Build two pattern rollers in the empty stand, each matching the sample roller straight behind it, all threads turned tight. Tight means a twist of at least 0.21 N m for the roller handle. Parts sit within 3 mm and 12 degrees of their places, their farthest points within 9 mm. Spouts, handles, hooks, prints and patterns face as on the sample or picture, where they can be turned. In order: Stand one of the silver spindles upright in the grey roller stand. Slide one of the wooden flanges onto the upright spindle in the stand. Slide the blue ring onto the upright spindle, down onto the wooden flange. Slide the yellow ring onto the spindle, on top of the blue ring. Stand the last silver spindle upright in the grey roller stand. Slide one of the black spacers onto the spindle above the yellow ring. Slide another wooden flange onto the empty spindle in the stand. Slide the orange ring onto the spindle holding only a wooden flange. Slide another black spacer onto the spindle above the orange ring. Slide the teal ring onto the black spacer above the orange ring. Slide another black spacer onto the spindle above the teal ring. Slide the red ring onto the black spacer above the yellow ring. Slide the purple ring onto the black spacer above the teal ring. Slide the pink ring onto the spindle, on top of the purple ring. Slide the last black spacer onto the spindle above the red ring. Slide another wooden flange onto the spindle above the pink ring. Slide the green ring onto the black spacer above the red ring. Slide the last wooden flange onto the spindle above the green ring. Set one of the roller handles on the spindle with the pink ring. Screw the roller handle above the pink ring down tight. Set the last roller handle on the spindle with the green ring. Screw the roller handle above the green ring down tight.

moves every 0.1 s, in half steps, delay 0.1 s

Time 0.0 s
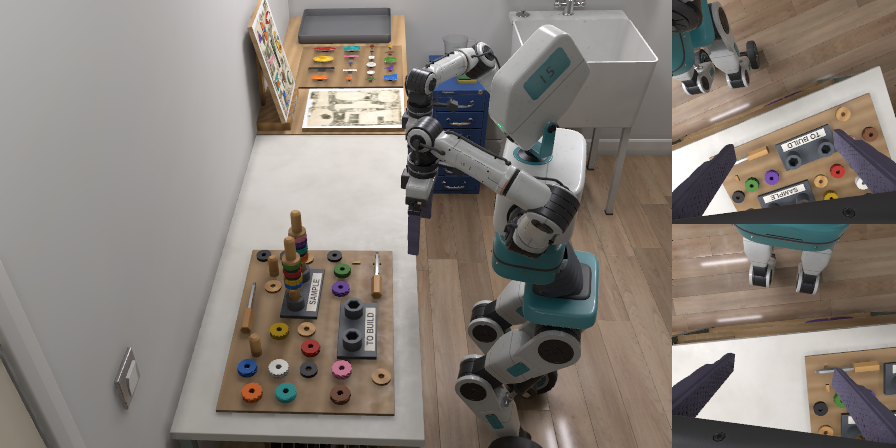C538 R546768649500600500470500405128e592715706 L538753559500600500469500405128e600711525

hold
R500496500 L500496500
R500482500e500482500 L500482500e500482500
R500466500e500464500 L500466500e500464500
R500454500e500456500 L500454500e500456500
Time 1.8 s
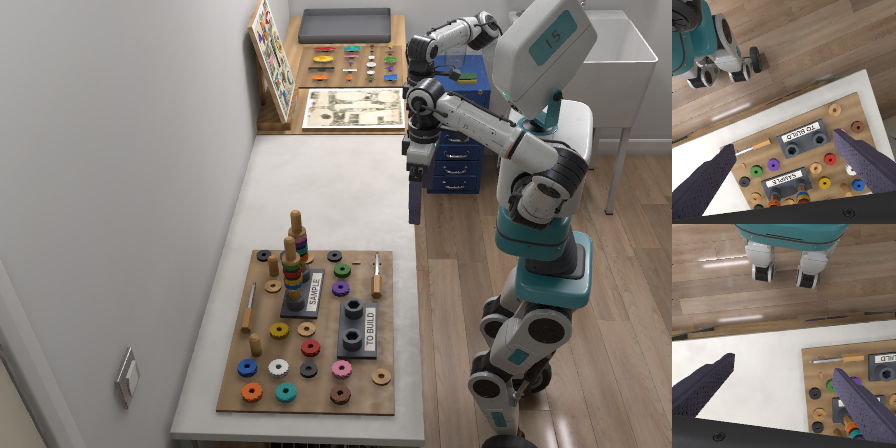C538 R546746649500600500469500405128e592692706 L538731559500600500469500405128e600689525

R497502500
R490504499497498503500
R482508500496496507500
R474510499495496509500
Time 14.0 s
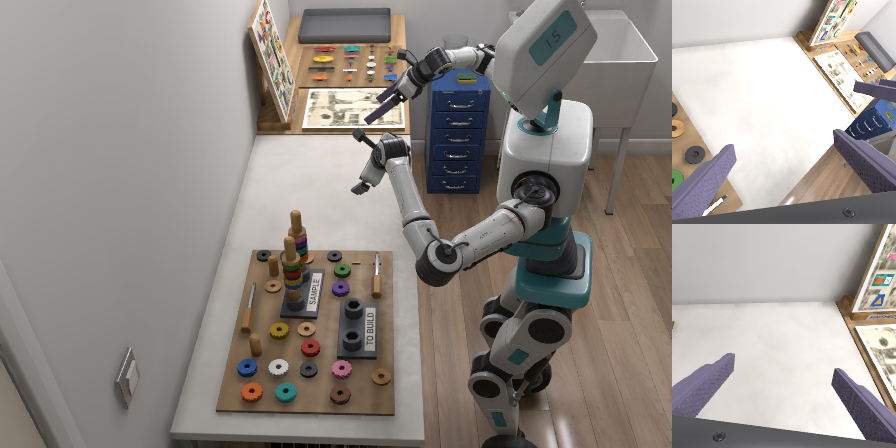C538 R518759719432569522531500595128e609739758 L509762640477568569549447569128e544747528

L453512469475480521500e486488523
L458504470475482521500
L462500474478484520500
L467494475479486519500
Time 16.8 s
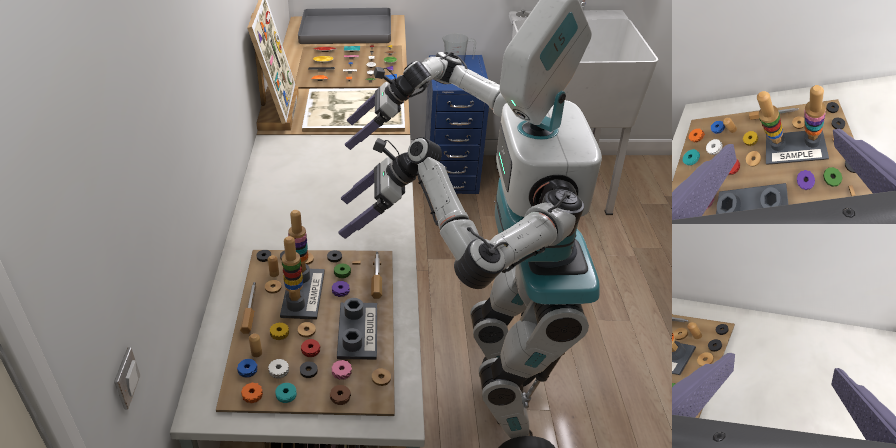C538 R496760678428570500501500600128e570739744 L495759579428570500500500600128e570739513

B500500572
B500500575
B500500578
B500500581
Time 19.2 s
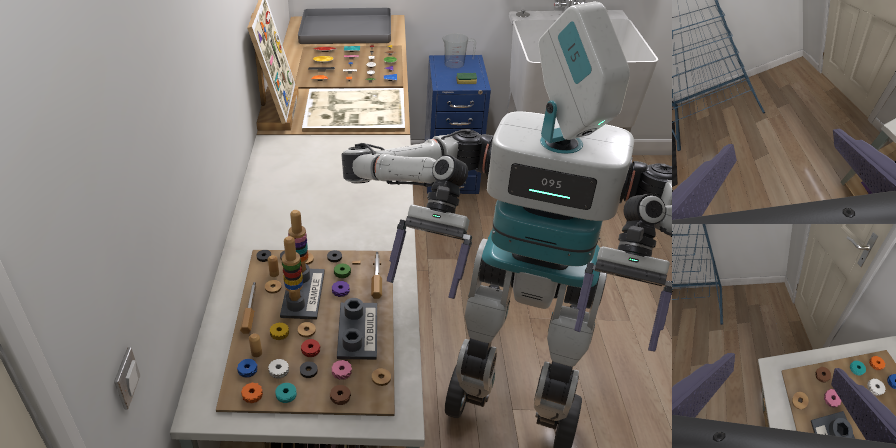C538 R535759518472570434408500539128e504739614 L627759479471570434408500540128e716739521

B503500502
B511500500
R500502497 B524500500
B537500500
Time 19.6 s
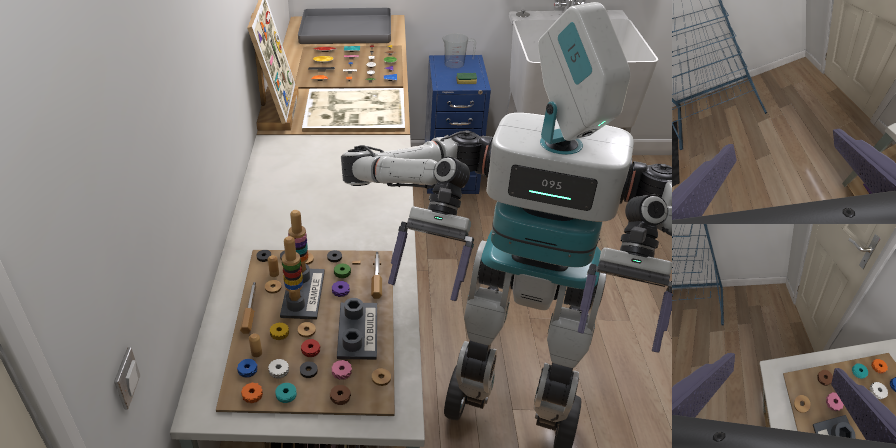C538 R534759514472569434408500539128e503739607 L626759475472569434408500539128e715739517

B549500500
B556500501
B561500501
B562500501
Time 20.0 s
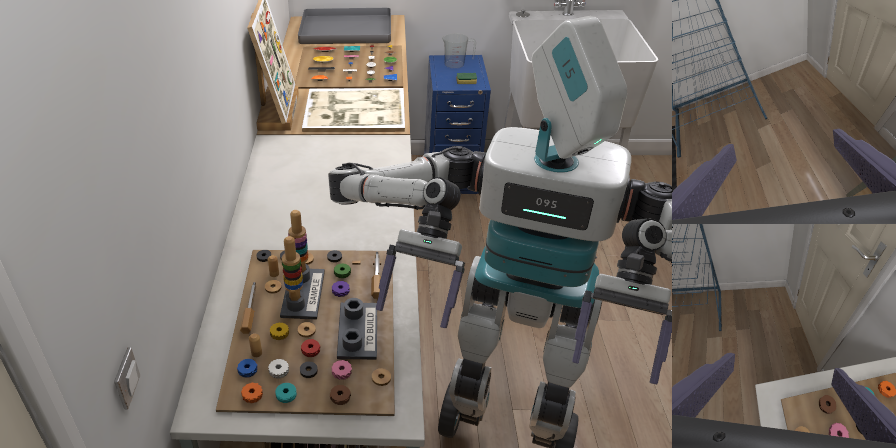C538 R525759491472570434408500539128e494739585 L617759453472569434408500539128e706739496

B560500500
B554500500
B547500500
B536500500
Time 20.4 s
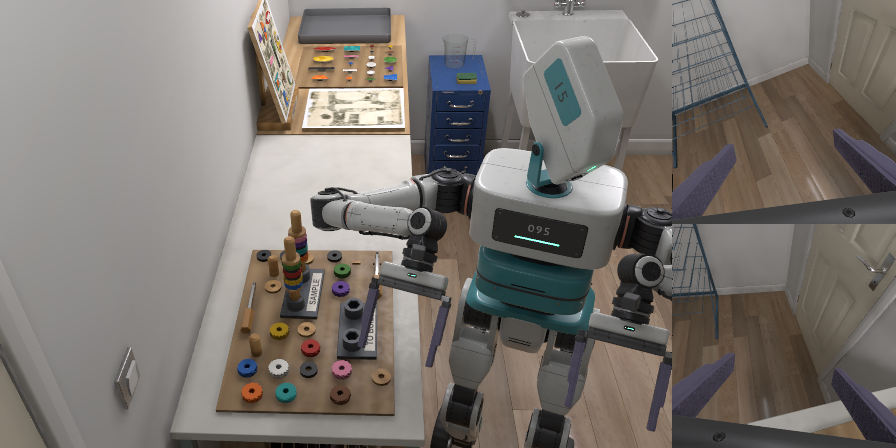C538 R516760471472570434408500539128e486739567 L608760432472570434408500539128e698739478

B524500500
B511500500
B502500494
B498500482
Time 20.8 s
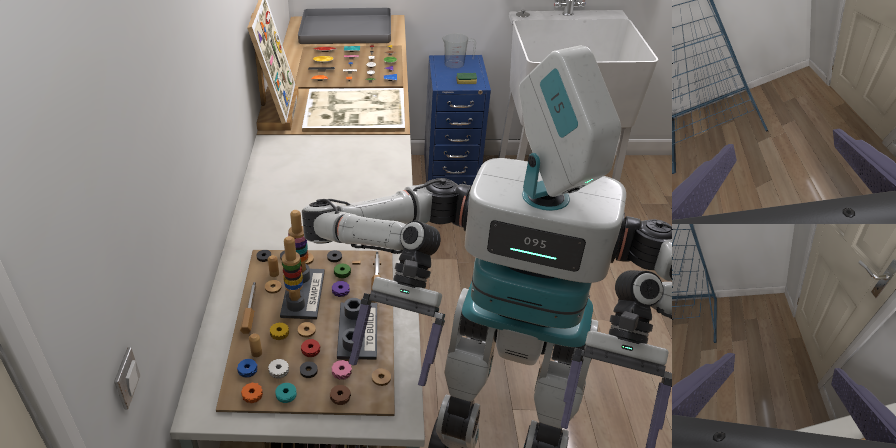C538 R512760462472570434408500539128e482739556 L605760423472570434408500539128e694739467

R497500503 L499498502 B499500466
B500500452
L494500501 B501500441
R499500502 B501500434
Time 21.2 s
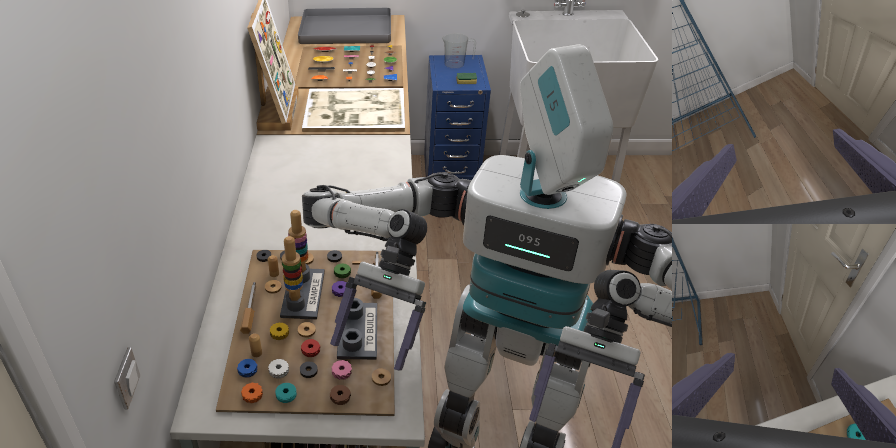C538 R500760476464570438413500550128e481739570 L588759426465570438413500549128e684739461

B500500430
B500500431
B500500436
B500500444
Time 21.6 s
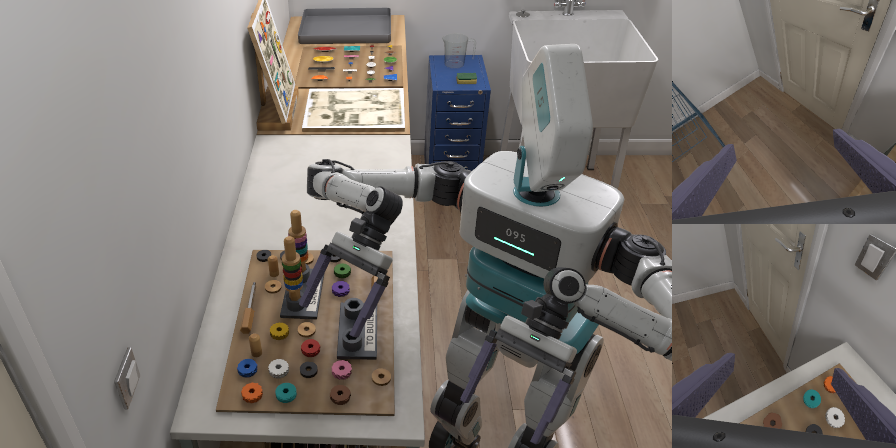C538 R482759502452570446425500566128e483739598 L557759435453570446425500566128e658739449

B500500455
B500500468
R501500498 L503500497 B500500484
R503500497 L505500497
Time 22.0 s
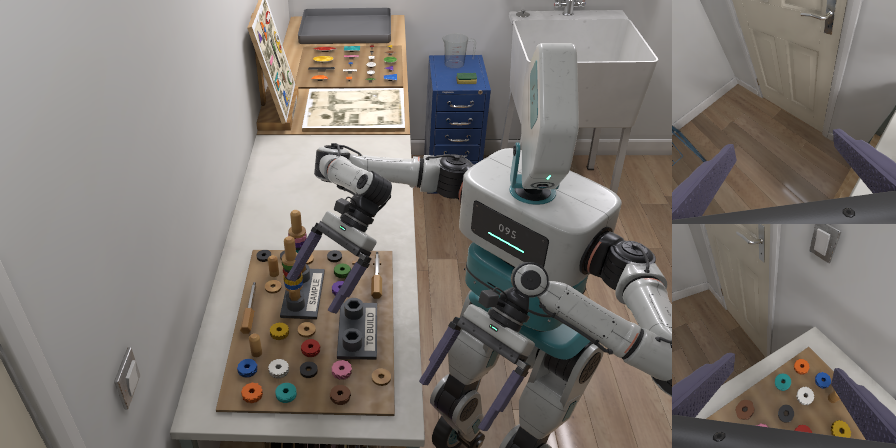C538 R474760519446570453434500575128e488739617 L540759443446570452434500575128e639739443

L504500498
hold
hold
hold
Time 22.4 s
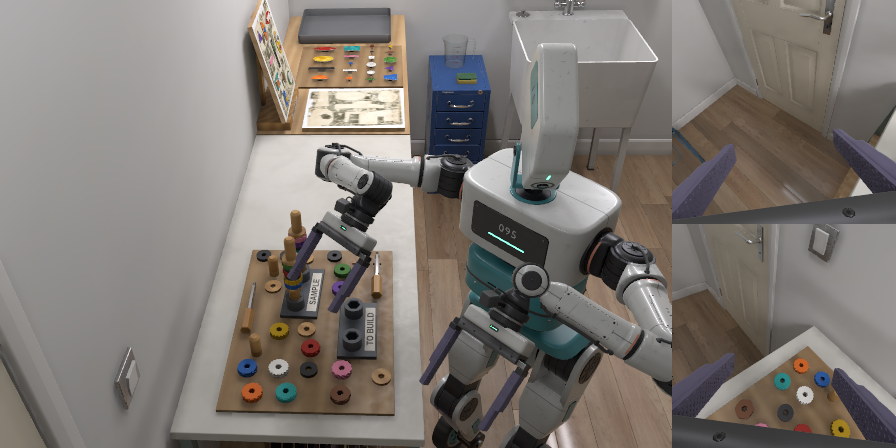C538 R475760518446570453434500575128e488739616 L541759443446570452434500575128e640739443

hold
R499500502
R494502508500498500500
R486506517500496500493
R472510531500490500500
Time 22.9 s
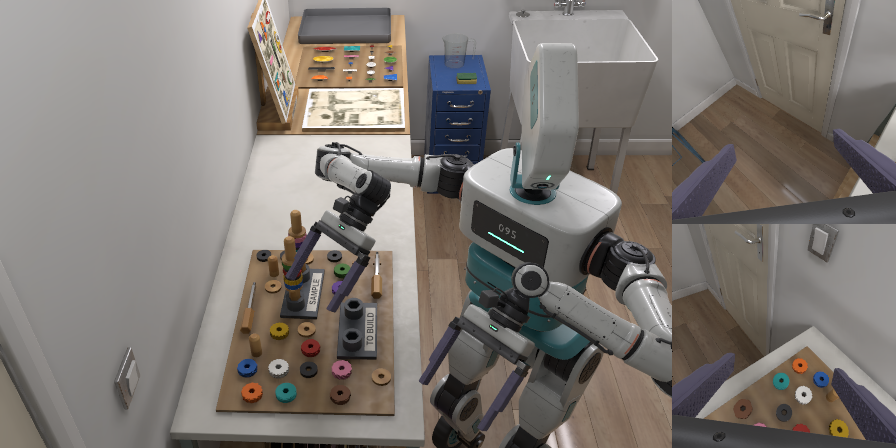C538 R474760519446570452433500575128e488739617 L541759443446570452434500575128e640739443

R460514545500486500485
R447518560500482500500
R438520568500480500492
R435522571501480498500
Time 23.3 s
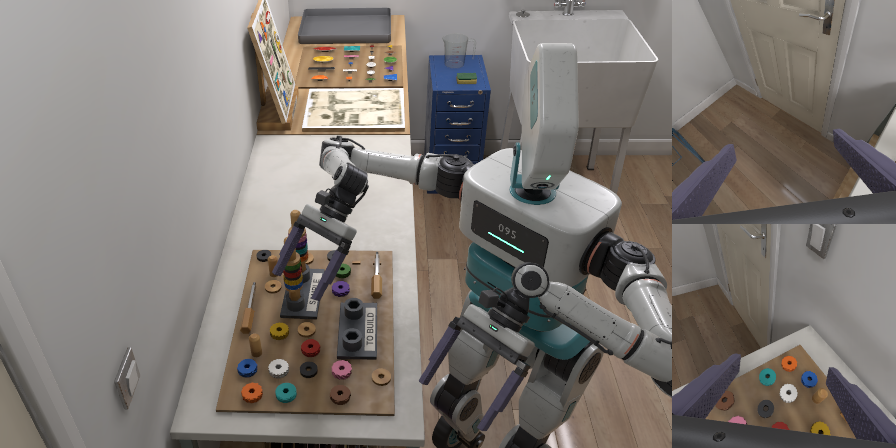C538 R462764532453570446424500565105e492745638 L541759443446570453434500575128e640739443

R435522571501480498493
R435522571500480500500
R435520571500480500492
R435520571500478500500
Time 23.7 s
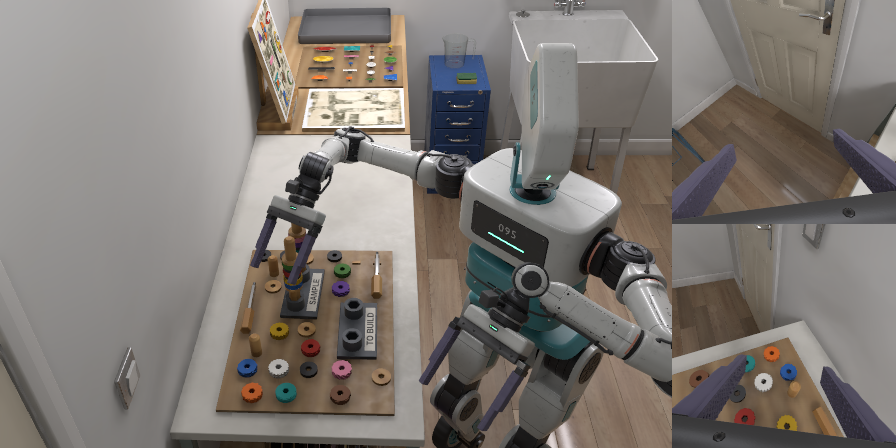C538 R449768546461570440416500554090e498747651 L541759443446570453434500575128e640739443

R435524571500478500491
R437528570502478501500
R440536565502478501491
R449556554502476501500
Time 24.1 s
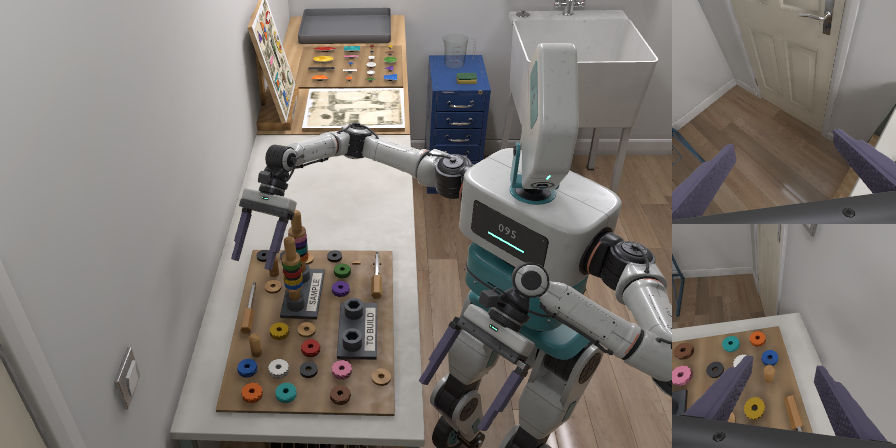C538 R435774561472570435408501540073e503748658 L541759443446570453434500575128e640739443

R463576542502474501491
R478590523502474501500
R491598511502476501493
R499604502502478501500e489516483
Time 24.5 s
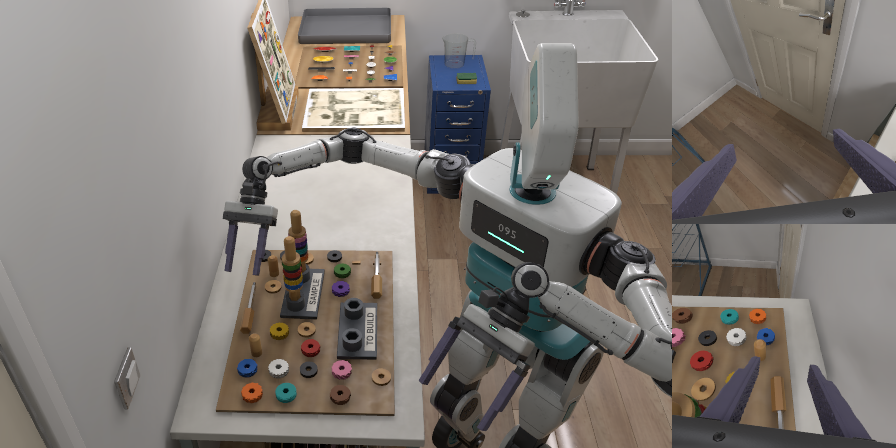C538 R428794569487571430402500519056e501752655 L541759443446570452434500575128e640739443

R500602500502480501494
R500588500500482500500
R502576501500484500500
R500552500502490501500
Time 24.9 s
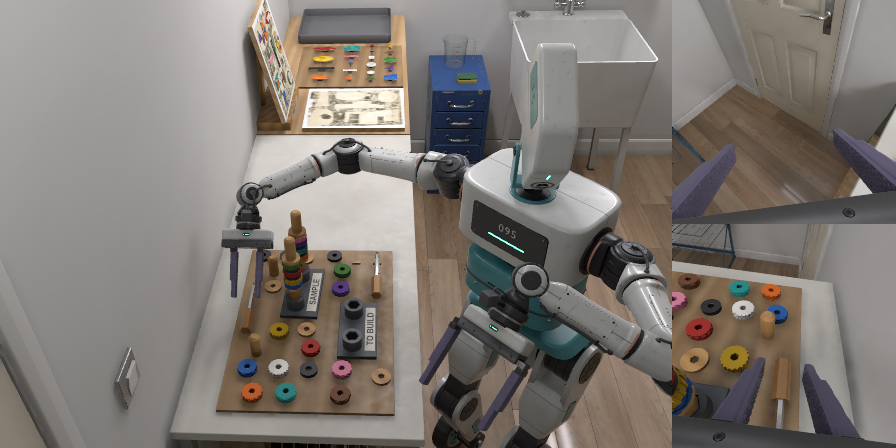C538 R428812569496570429400501507050e498756651 L541759443446570452434500575128e640739443

R500530500502494501500
R500512500
R500504500500500500497
R500500500500500500497
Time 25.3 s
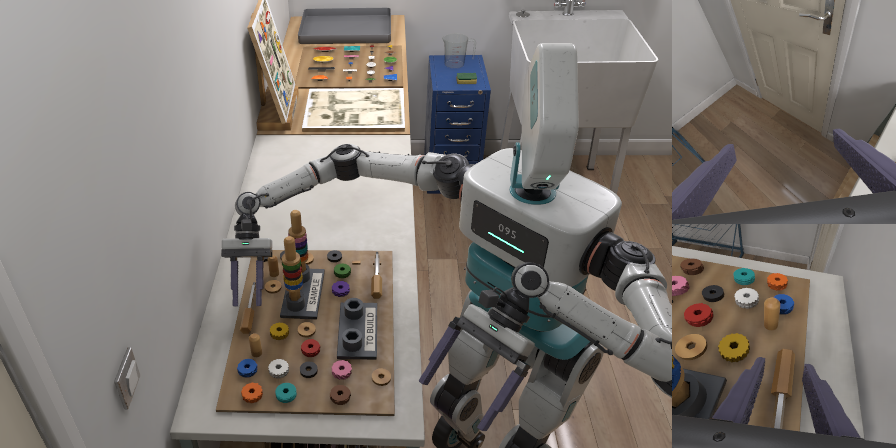C538 R428817569498571429400500502050e497759648 L541759443446570452434500575128e640739443

hold
hold
hold
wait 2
R498506499
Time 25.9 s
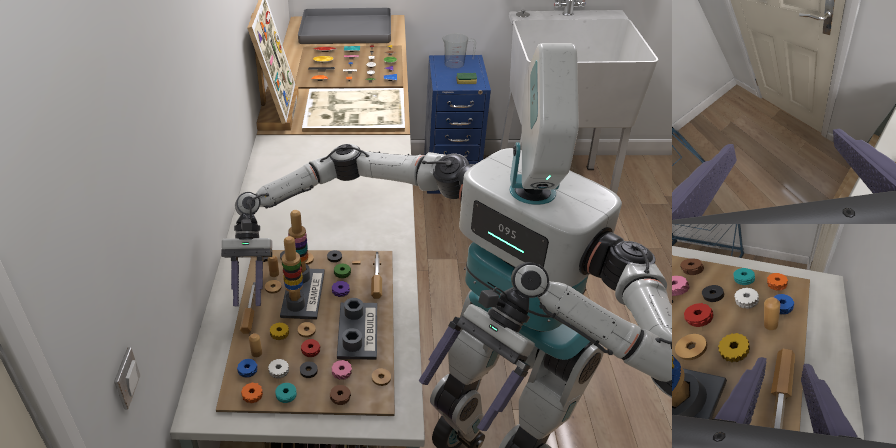C538 R428817569498571429400500502047e497759648 L541759443446570452434500575128e640739443

R498514499500502500500
R497524500500504500500
R499530502500504500500
R497532500
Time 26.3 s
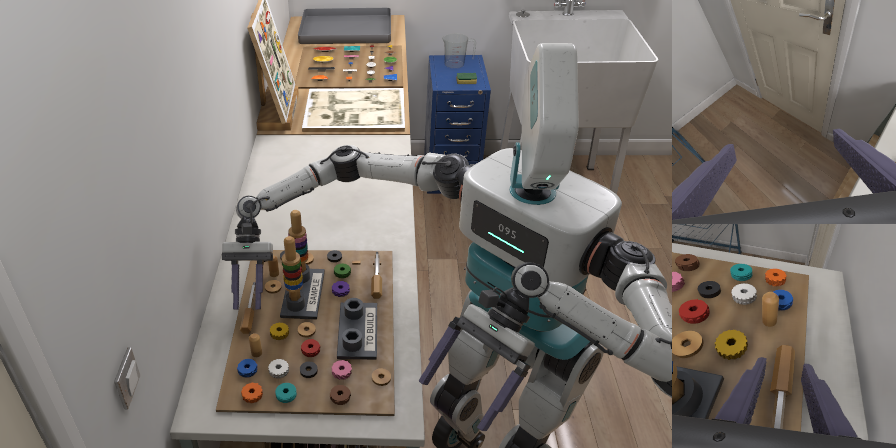C538 R428822569497571429400500505047e497760647 L541759443446570452434500575128e640739443

R500530500
R500524500
R500518500500500500460
R500510500500500500460
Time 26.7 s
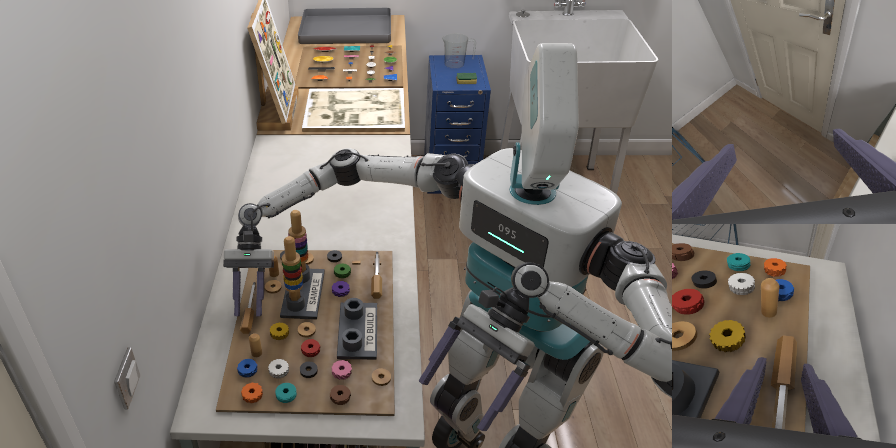C538 R428828569497571429400500505047e497763646 L541759443446570452434500575128e640739443

R500504500500500500460
R500502500
R500502500500500500467
hold
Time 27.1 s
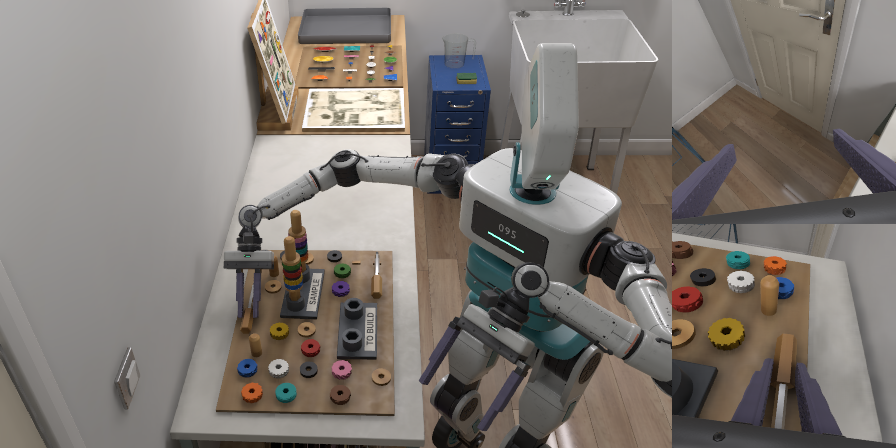C538 R427828569497571429400500505029e497763646 L541759443446570452434500575128e640739443

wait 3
R500490500
R500476500
R500452500503500500500
R500434500506496499500
R500428500514490499500
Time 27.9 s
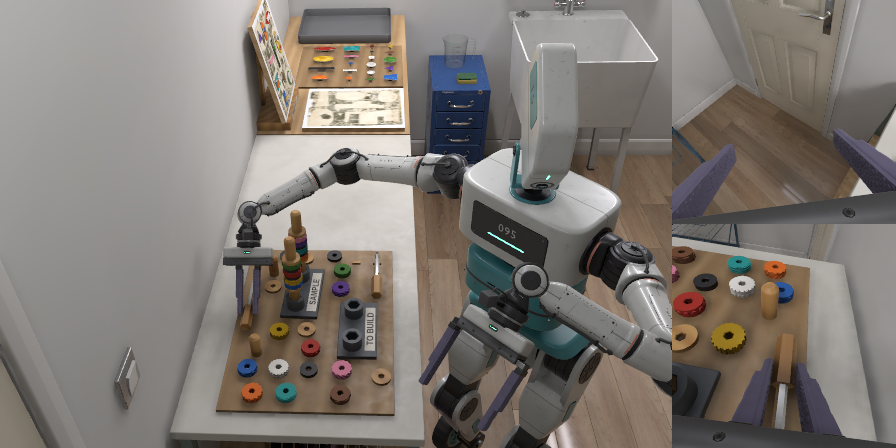C538 R428821569497572431400500504029e497759647 L541759443446570452434500575128e640739443

R501430498523484501500
R503434497530480502500
R505436497530480502500
R514444496531480503500
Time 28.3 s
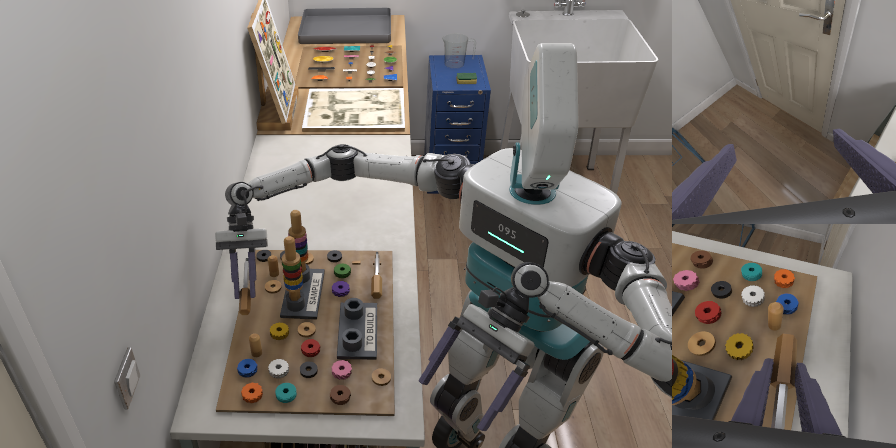C538 R428808569503582442400500494029e493755641 L541759443446570452434500575128e640739443

R521454494533478504500
R530462489532478506500
R538470485529480506500e493468474
R545480483529480509500
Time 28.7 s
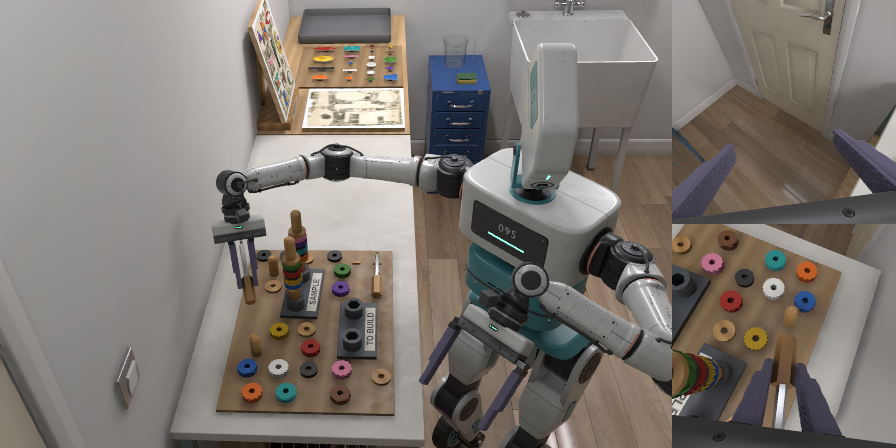C538 R432797567508593465402500478029e489748631 L541759443446570452434500575128e640739443

R554486480529480509500
R559494476529480509500
R563500475529478509500
R565500476528478510500
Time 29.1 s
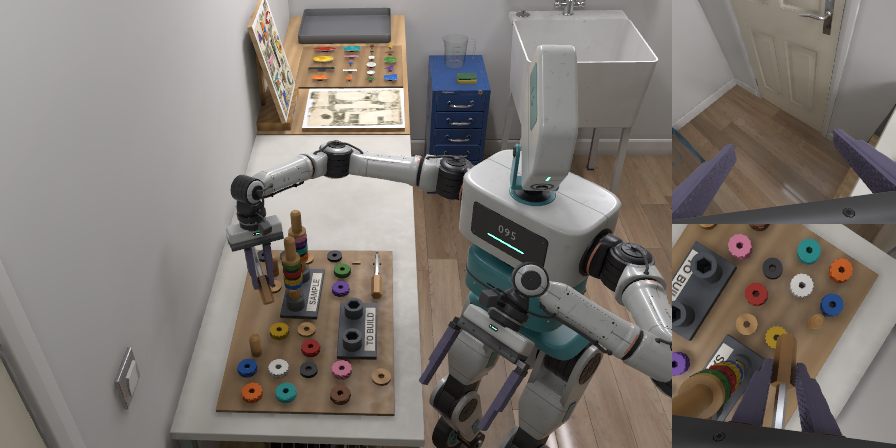C538 R444794563504599487407499463029e489743627 L541759443446570452434500575128e639740443

R565498476528480513500
R565500476527480515500
R563500475527480515500
R565500476527480515500e498476456
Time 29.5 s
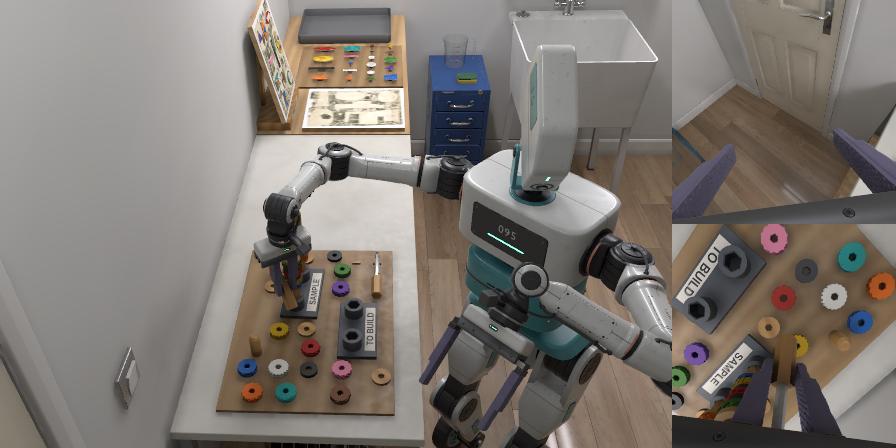C538 R458794558494599509414499449029e488741621 L541759443446570452434500575128e639740443

R565502476526480516500e501458452
R563504475524478518500e505454447
R563508475523480519500e510452438
R563510475523480519500e515452429
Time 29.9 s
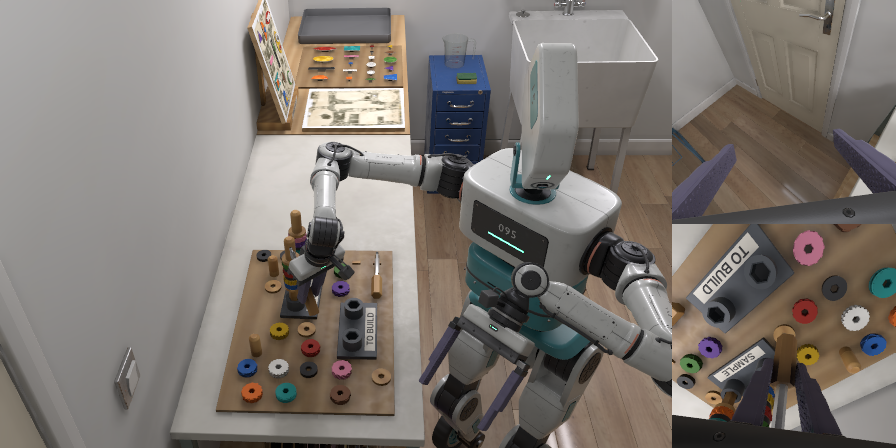C538 R472795553478594526423500436029e488734610 L541759443446570452434500575128e640739443

R562512476523480519500e521454421
R562514476522480521500e529454415
R560516475519480521500e539454410
R553518477516482521500e547458409
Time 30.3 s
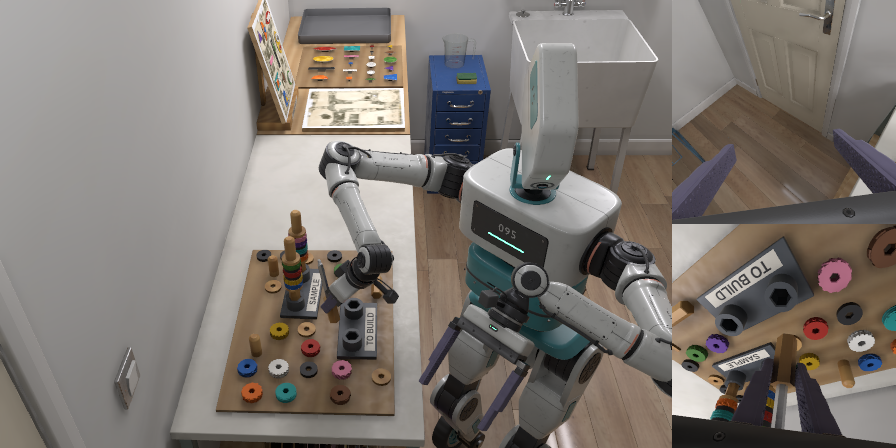C538 R487798547456582537436500423029e496721588 L541759443446570452434500575128e640739443

R545516483514484517500e545476418
R533510489511490512500e531492445
R519506493505494507500
R508504496
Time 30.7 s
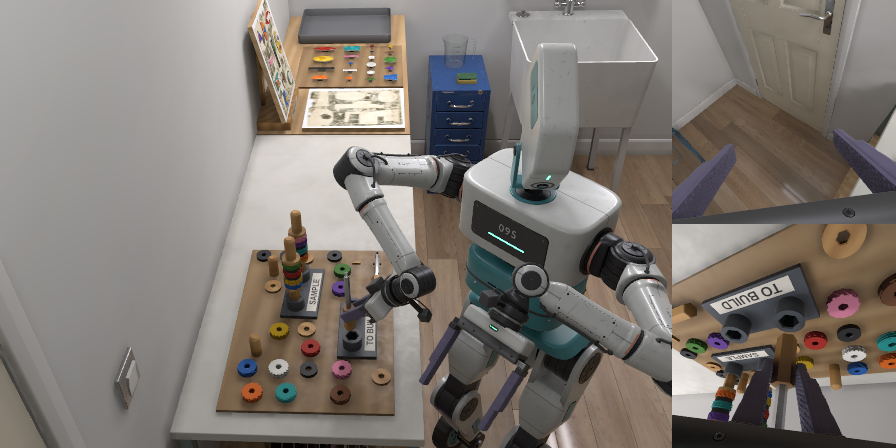C538 R496801543442572539444500417029e503718575 L541759443446570452434500575128e640739443

hold
R500498500500500500500
R500498500
R500500500
R500510500
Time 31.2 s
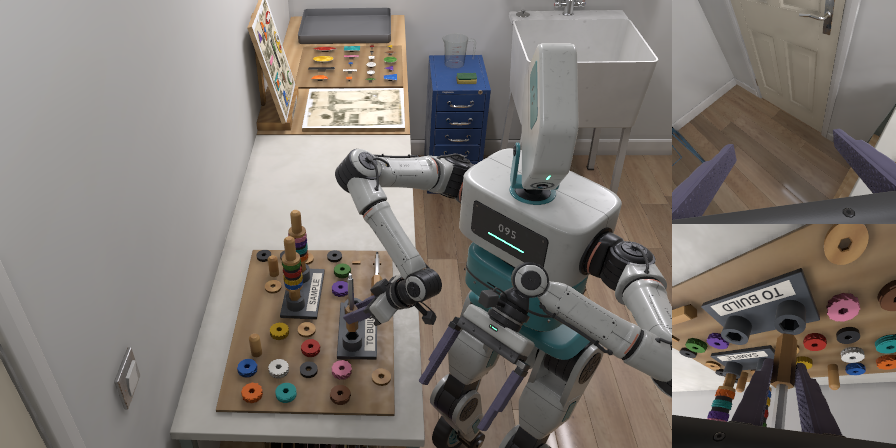C538 R496802543442571539445500417029e503718575 L541759443446570452434500575128e640739443

R500520500
R498524499
R498526499
R500524500
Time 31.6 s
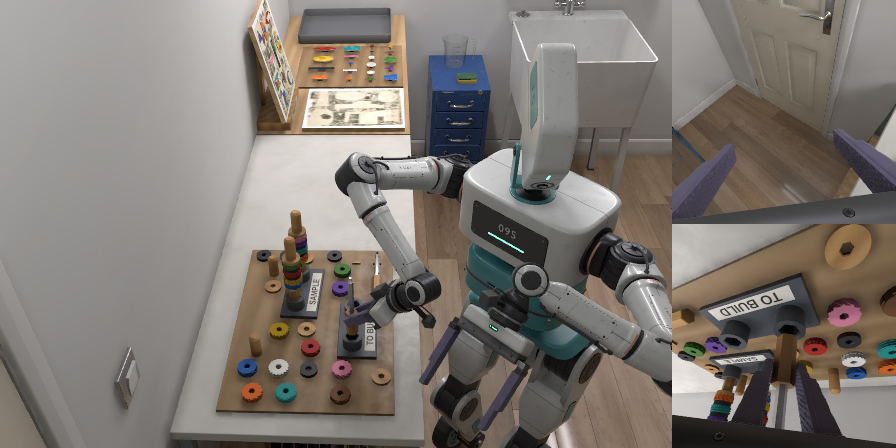C538 R496805543442571539444500417029e503720573 L541759443446570452434500575128e640739443

R500518500
R500514500
R502514501
hold
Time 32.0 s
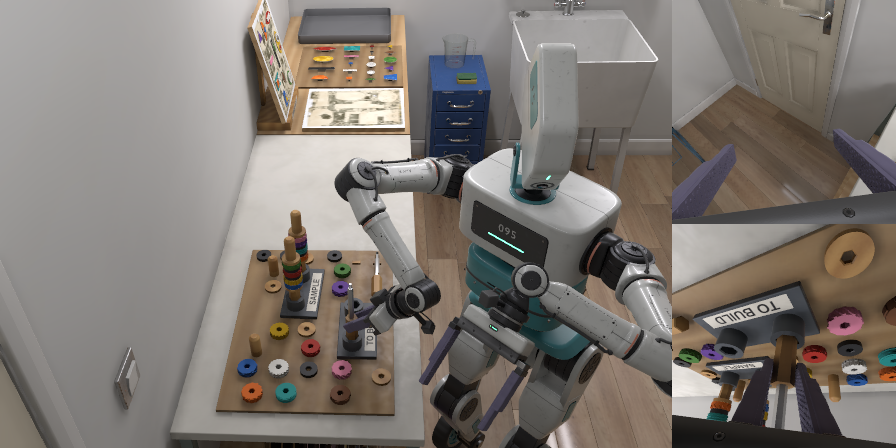C538 R496810543441571539445500417029e502723572 L541759443446570452434500575128e640739443

hold
hold
R502506501
R502514501
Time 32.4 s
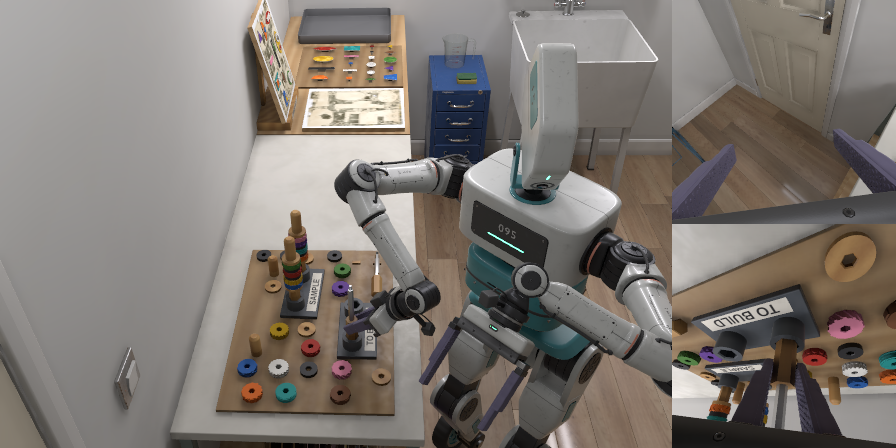C538 R496811543441571539445500417029e502723572 L541759443446570452434500575128e640739443

R500520500
R500522500
R502518501
R502512501
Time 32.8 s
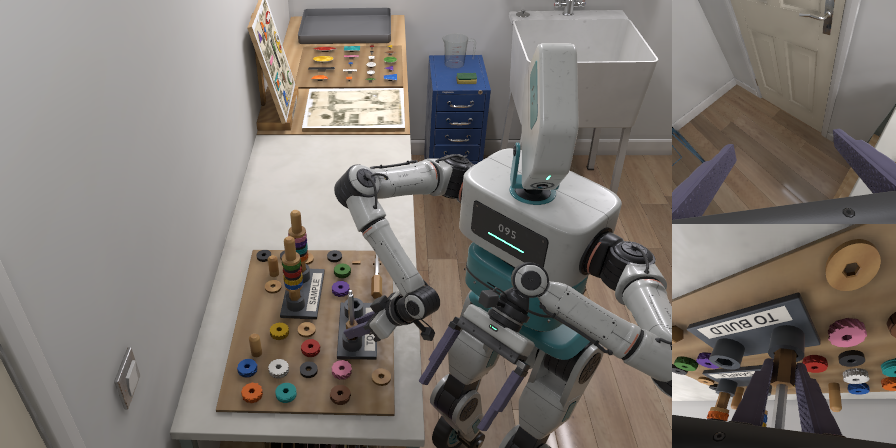C538 R496815543441571539445500417029e502726570 L541759443446570452434500575128e640739443

R500506500
hold
hold
R502506501500500500515
